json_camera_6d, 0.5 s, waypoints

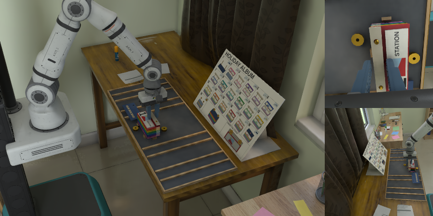R -40 31 1670, -1 80 60, -92 23 -32, 23. Camera 1112, 1 -80 -60
{"arm": {"position": [-0.040, 0.031, 1.670], "rotation": [0.395, 0.556, -0.731, -0.919, 0.232, -0.320], "gripper": 0.023}}

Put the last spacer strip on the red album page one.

{"arm": {"position": [-0.040, 0.031, 1.670], "rotation": [0.395, 0.556, -0.731, -0.919, 0.232, -0.320], "gripper": 0.002}}
